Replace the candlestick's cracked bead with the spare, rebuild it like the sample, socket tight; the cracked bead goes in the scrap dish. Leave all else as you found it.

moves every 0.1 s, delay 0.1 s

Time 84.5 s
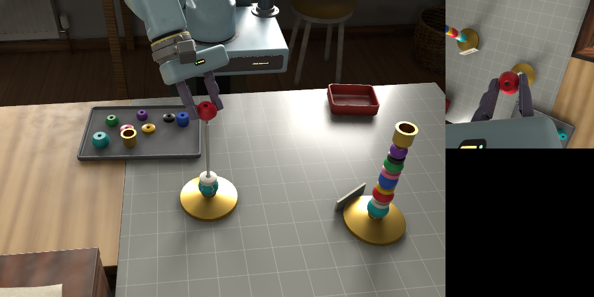C542 R492611388533579448416500446034e507545485

hold
R499499501
R495499508500499500500
R489500519500497500500
R480501534500494500500
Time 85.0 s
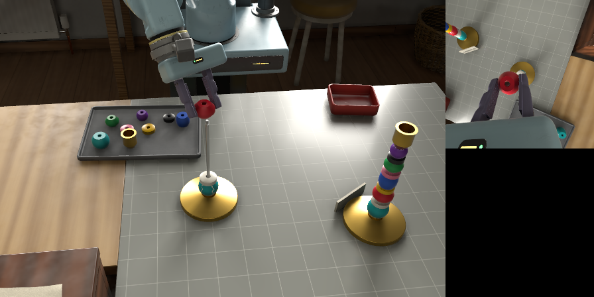C542 R490611390533579448416500445034e506544486

R472504546500492500500
R469513551500490500500e479484519
R470525550501489500500
R474538543501490500500
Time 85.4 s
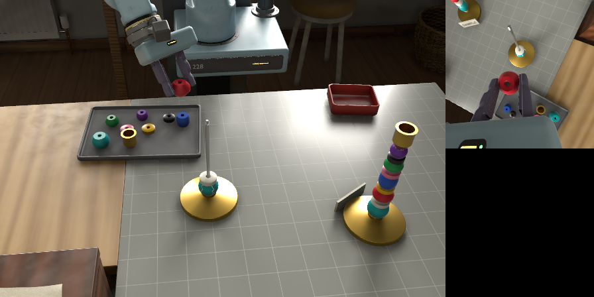C542 R479615410540579452424499435034e498537494

R477547539501490500500
R481553533501490500500
R484556527500491500500
R488558521500493500500
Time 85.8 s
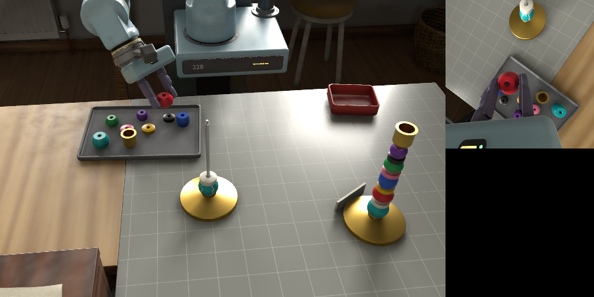C542 R470636426546579459434500424034e488539492

R492557515501495500500
R496543507
R498529502
R500515500
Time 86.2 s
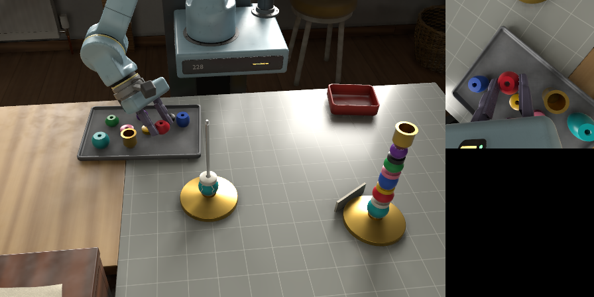C542 R467657431549579463439500421034e479550481

R500507500500500500511
hold
hold
hold
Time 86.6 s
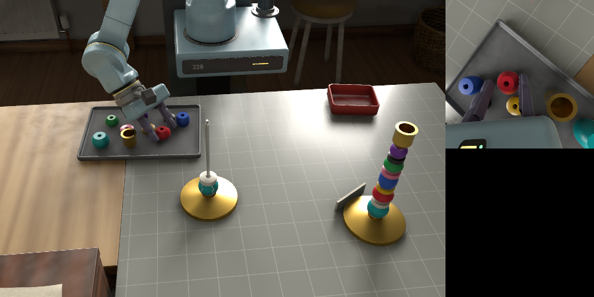C542 R467660431549579463439500421045e478553479

R500500500
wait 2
R499492499
R499483496
R503473491500502500500
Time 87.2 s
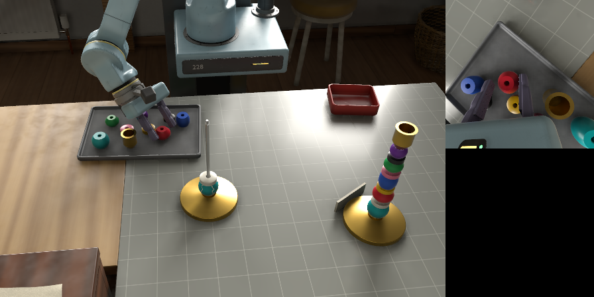C542 R467658431549579463439500421045e478552479

R509470483500504500497
R517476470500508500500
R524484457500511500500
R528489451500513500500
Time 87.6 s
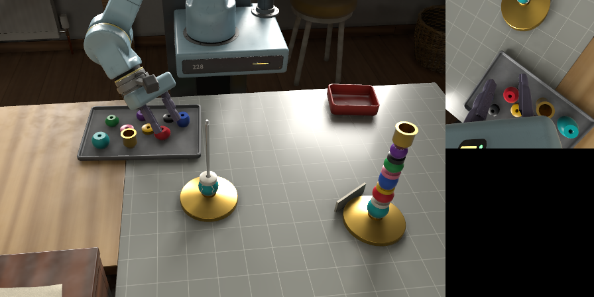C542 R472647420545579459432500426042e485547483

R528490451500513500500
R526490453499513500500
R524491457499512500500
R518493467500509500500
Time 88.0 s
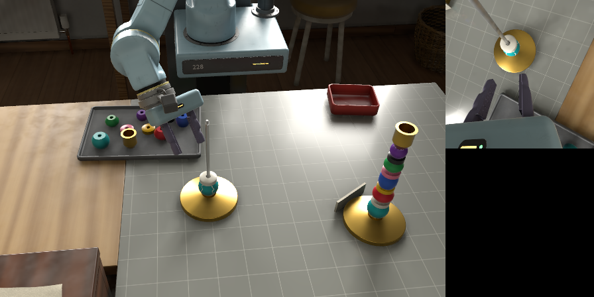C542 R483642400537579451420500441042e498551479

R512496479500505500500
R505498490
hold
hold
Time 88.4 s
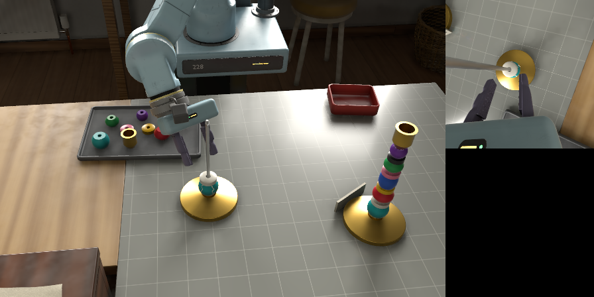C542 R488641392534579448416501446042e504554477

hold
R504508495500501501500e507507495
R508516491e509514490
R510518490
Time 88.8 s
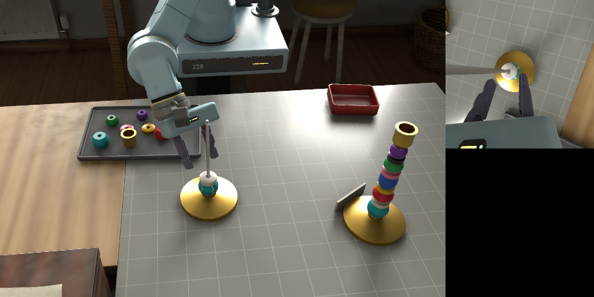C542 R489643390533579448415500447042e505555476

R506514493
R505508496499500500500
R504504499
hold
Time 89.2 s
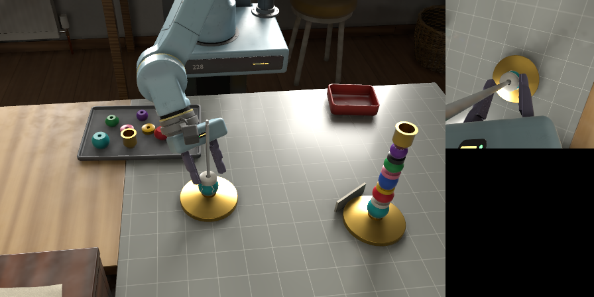C542 R492648387532579448415499447042e507560472

hold
R500500500500500500460
R500500500500500500460
R500500500500500500460
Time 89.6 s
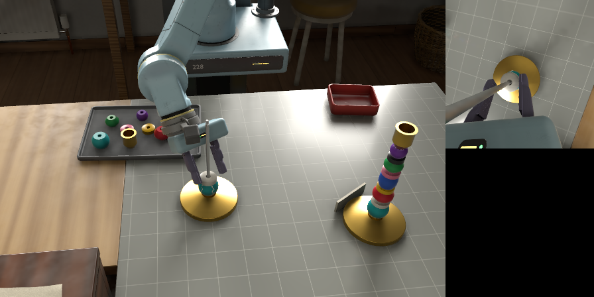C542 R492648388532579448415499447038e507560472

R500500500500500500467
hold
hold
hold
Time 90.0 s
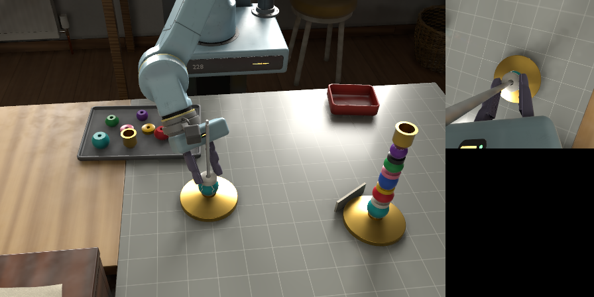C542 R492648388533579448416500446030e507560472

hold
R498493499
R498484499
R499469500
R499459500
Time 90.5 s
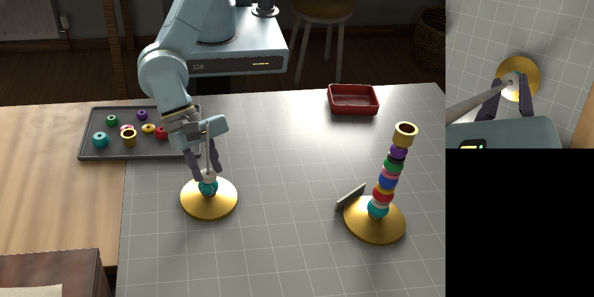C542 R492645388533579448416500446030e507558474

R499452500
R500452500
R500453500
R500456500
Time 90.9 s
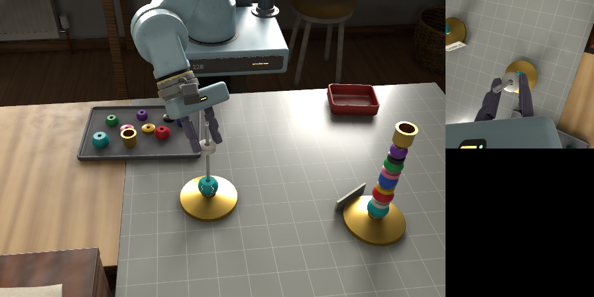C542 R492626388533579448415499447030e508550481

R500467500
R500480500
R500491500
hold
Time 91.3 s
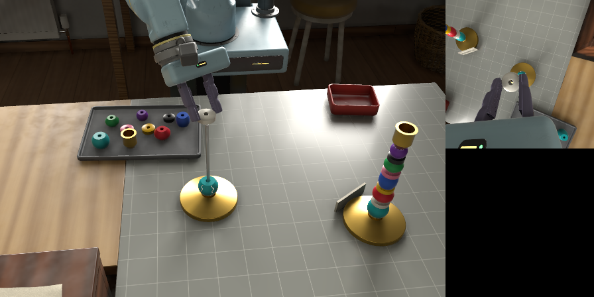C542 R492612388532579448415499447030e508545485

hold
hold
R497500507500499500500
R493501517500497500500
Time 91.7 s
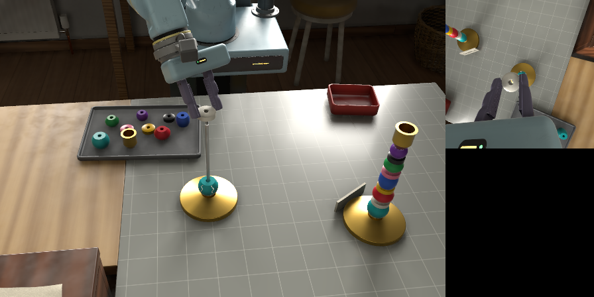C542 R492611388533579448415499447030e508545485

R487504532500494500500
R483511542501492500500
R482522545501490499500e484487513
R483534542501489500500
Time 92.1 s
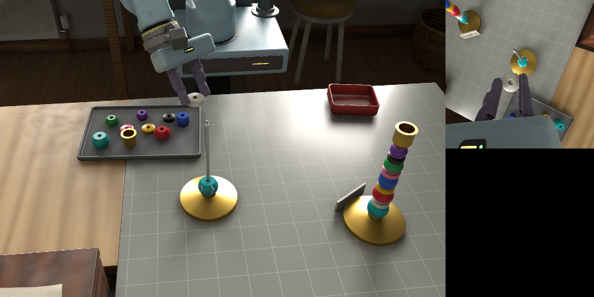C542 R486614403537579451421499439030e503539492

R486545535500489500500
R489551530500490500500
R490553526501491500500
R491552525501491500500
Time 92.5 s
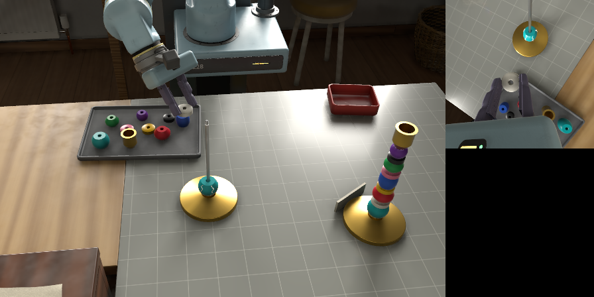C542 R481634418544579457431499427030e496540490

R492551520500493500500
R494549514500495500500
R497537508
R499524503
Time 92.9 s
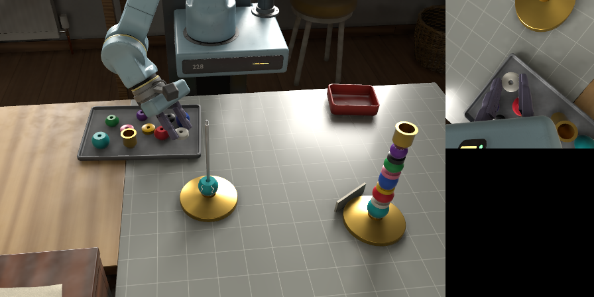C542 R478656425548579462439500421030e488549481

R500512500
R500506500500500500511
hold
R500501500
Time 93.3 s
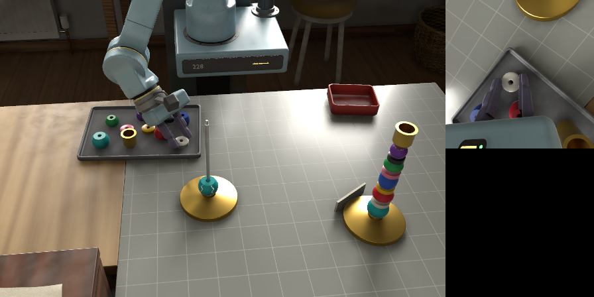C542 R478660426548579462439499421033e486553477

hold
R500500500
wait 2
R499492499
R498482496
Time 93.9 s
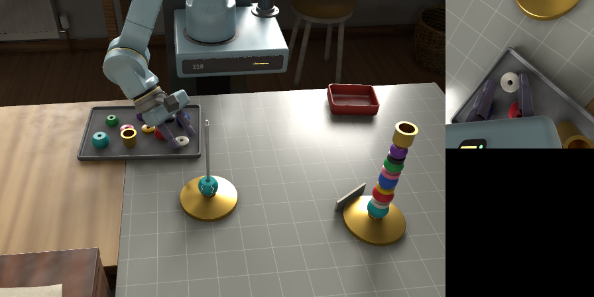C542 R478660426548579462439500421041e486553477

R501474489500502500500
R506472479500506500507
R511479463500511500500
R514490450500515500500
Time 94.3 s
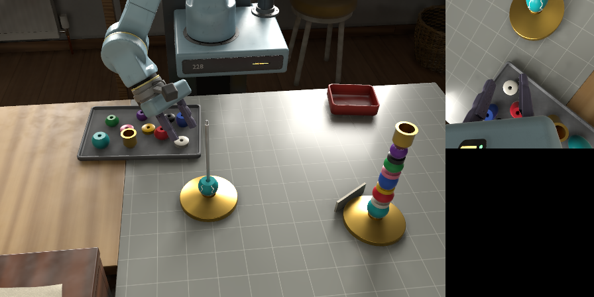C542 R479649419546579459434500425047e490548481

R516496445500517500500e530518485
R516496449500516500500
R513497460500512500500
R507499475500508500500
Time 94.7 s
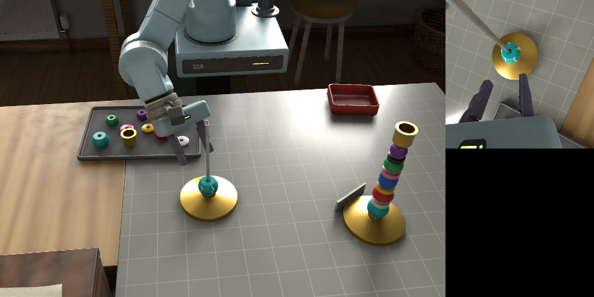C542 R486647396536579450419500442048e501555476

R502499488
R501500497499501500500
hold
hold
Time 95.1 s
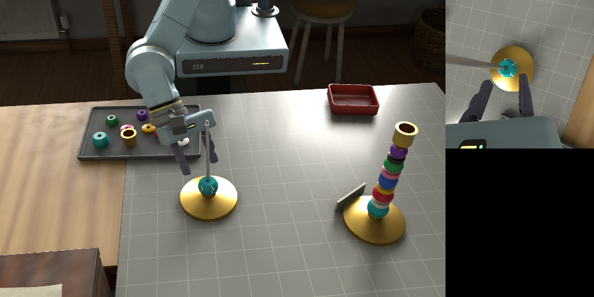C542 R487647392533579448416500446048e504557474

R504510494
R508519489
R510521488
R508515492
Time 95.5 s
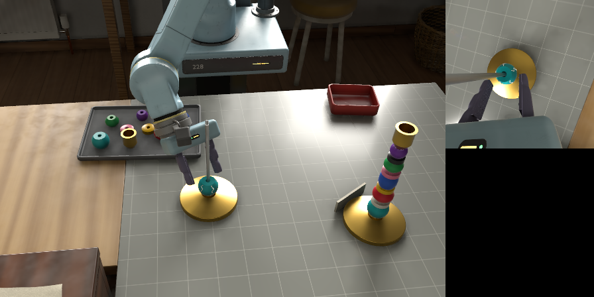C542 R489652389533579448416500446048e505561472

R506509496
R504505498
hold
hold
